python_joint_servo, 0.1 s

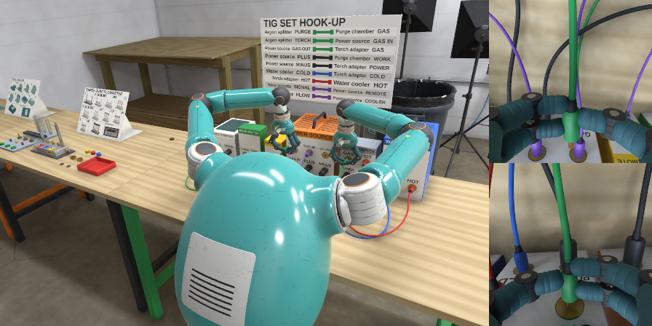R joints 117 43 -76 81 92 -88 -27, 583 -46 123, 12 1 -99, -1 100 1, 7, tips 0 -14 130, 12 8 131, -12 11 131. L joints 119 71 -74 112 100 -91 -21, 489 167 175, 13 1 -99, 0 100 0, 7, tips 0 14 128, 12 -9 130, -12 -11 130. Torso joints 395. Base. Camera -643 -403 762, 74 50 -44, 53 -84 -7
right.servo_j([2.043, 0.753, -1.322, 1.413, 1.599, -1.540, -0.467])
right.gripper.move(0.007)
right.move_thumb(0.000, -0.014, 0.130)
right.move_index(0.012, 0.008, 0.131)
right.move_middle(-0.012, 0.011, 0.131)
left.servo_j([2.082, 1.231, -1.292, 1.950, 1.741, -1.580, -0.372])
left.gripper.move(0.007)
left.move_thumb(0.000, 0.014, 0.128)
left.move_index(0.012, -0.009, 0.130)
left.move_middle(-0.012, -0.011, 0.130)
torso.move(0.395)
base.move(0.000, 0.000, 0.000)

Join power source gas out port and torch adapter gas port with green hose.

right.servo_j([2.043, 0.736, -1.321, 1.367, 1.596, -1.541, -0.497])
right.gripper.move(0.000)
right.move_thumb(0.000, 0.003, 0.117)
right.move_index(0.012, -0.006, 0.122)
right.move_middle(-0.012, -0.004, 0.121)
left.servo_j([2.082, 1.231, -1.292, 1.948, 1.741, -1.580, -0.374])
left.gripper.move(0.000)
left.move_thumb(0.000, -0.002, 0.118)
left.move_index(0.012, 0.004, 0.122)
left.move_middle(-0.012, 0.004, 0.122)
